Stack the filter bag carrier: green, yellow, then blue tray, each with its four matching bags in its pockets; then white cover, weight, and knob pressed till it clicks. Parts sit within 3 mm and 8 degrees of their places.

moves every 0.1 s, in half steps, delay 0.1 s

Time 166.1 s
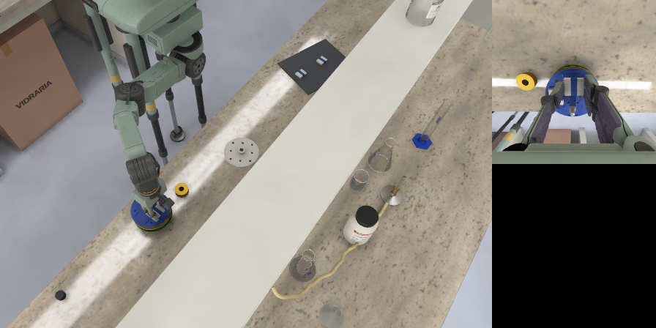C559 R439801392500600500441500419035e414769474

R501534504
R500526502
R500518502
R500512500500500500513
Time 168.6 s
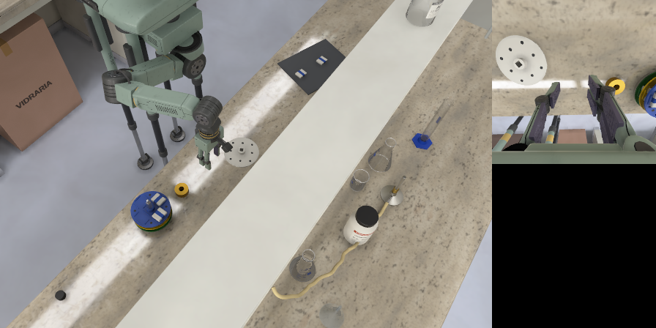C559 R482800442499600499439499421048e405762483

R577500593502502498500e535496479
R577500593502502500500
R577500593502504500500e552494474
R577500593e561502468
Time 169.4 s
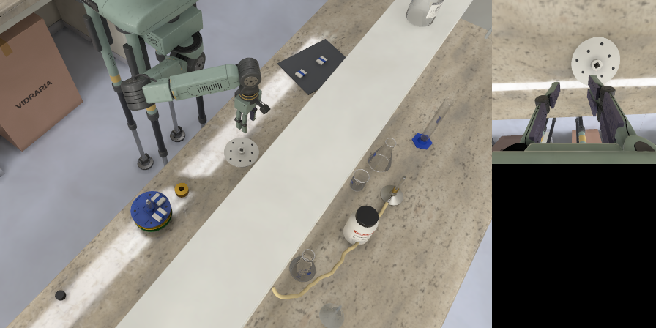C559 R513800480500600500436499423048e425759475

R575500592502502500500e601508473
R577500593e606506480
R575500594500502498500e606498492
R577500591500504498500e614502499
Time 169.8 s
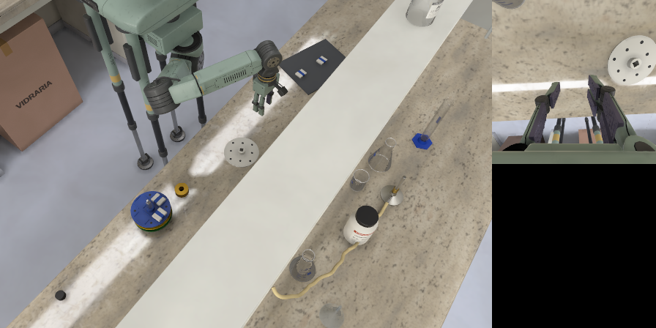C559 R528800499499600500435500424048e445758470

R577500591e617504506
R577500591502502500500e622514511
R575500594502502500500e616504522
R573500592e608496534
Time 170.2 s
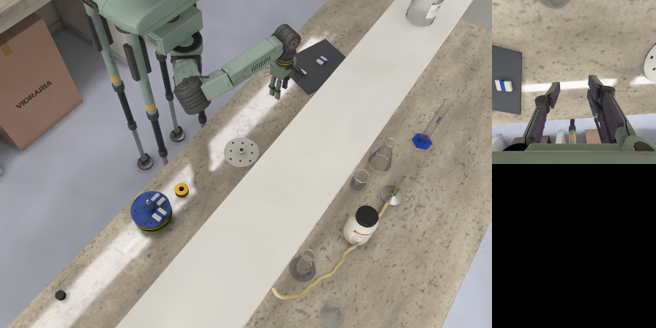C559 R546800520499600500433499426048e475759473

R575500594500502498500e616508541
R575500592e611512548
R577502593502502498500e601500558
R577500593500504498500e590488568
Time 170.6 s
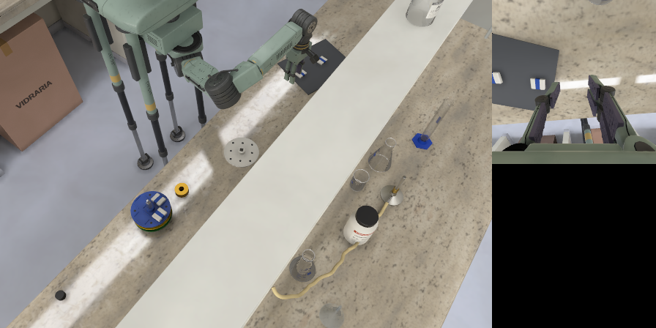C559 R559800537499600500432499426048e493760480

R575500592
R575504592
R575510592502502498500
R572516588
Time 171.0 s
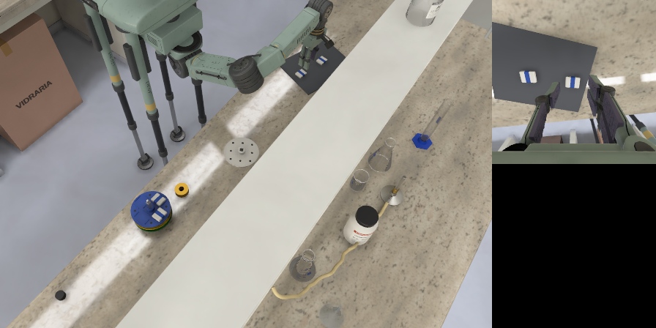C559 R574801556499600499431499428048e511758495

R566522577
R557530564
R544538551
R531542535
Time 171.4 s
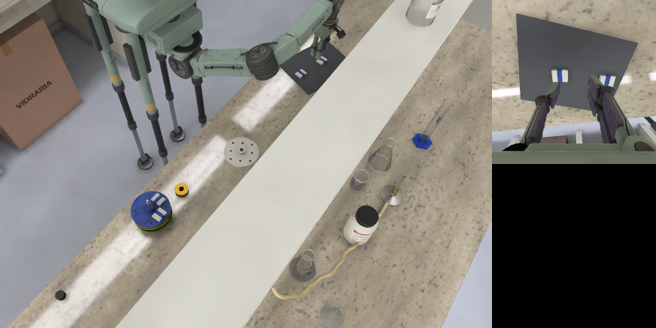C559 R587805573499600500430499428048e524760511

R517534515
R507522505
R500512500
R500506500
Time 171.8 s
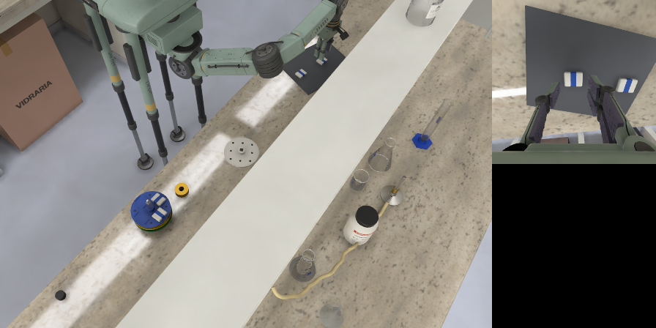C559 R592812578500600500430500428048e528764515

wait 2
R500500500
hold
R500504500
R500516500
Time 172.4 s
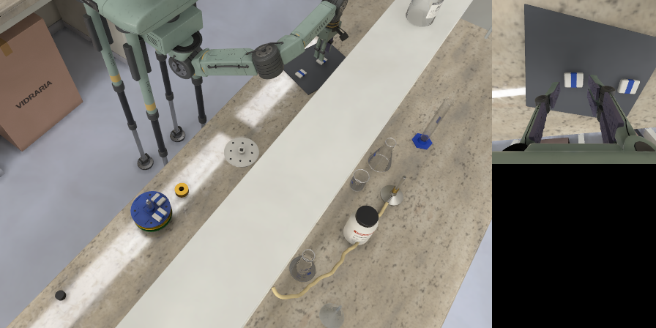C559 R592813578500600500430500428048e528764515

R500530500
R500536500
R500534500
R500524500
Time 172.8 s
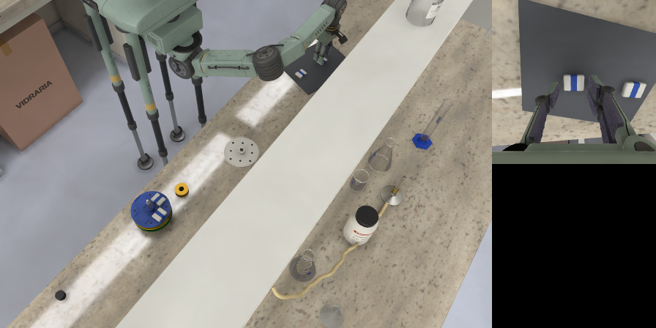C559 R592818578500600500430500428048e529766514

R500514500500500500485
R500506500
R500504500
hold
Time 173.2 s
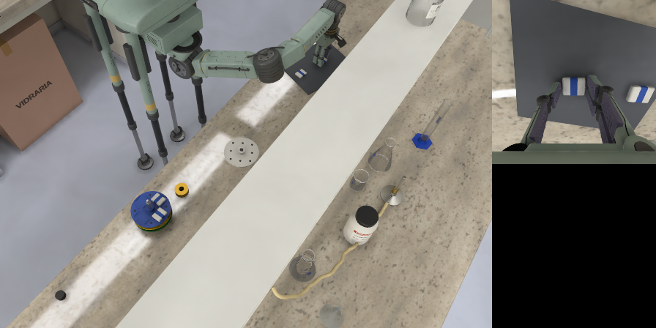C559 R592821578500600500430500428042e529767513

hold
hold
hold
R500488500
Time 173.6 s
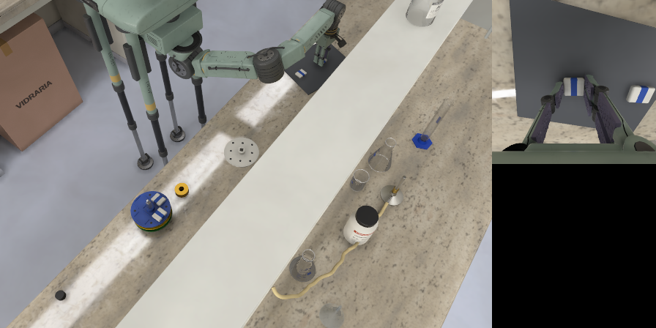C559 R592821578500600500430500428035e529768513

R500470498
R497450496
R492440491
R482440483
